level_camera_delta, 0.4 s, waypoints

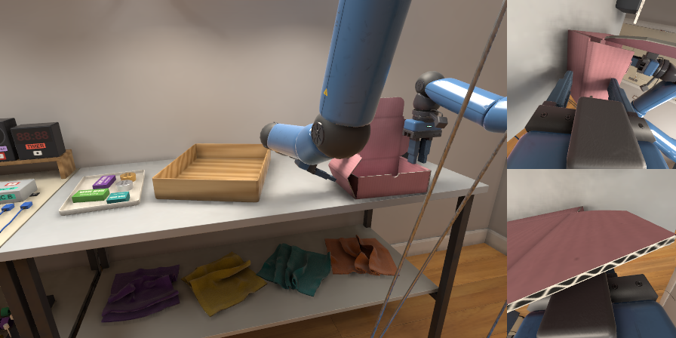R 502 299 884, -1 100 0, 99 1 16, 24. L 242 300 841, 87 47 15, 47 -88 7, 68. Base. Camera 1121, -1 34 94, 100 3 0

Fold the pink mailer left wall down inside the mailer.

R500513501500500499501 L505504503500500499499 B500500500
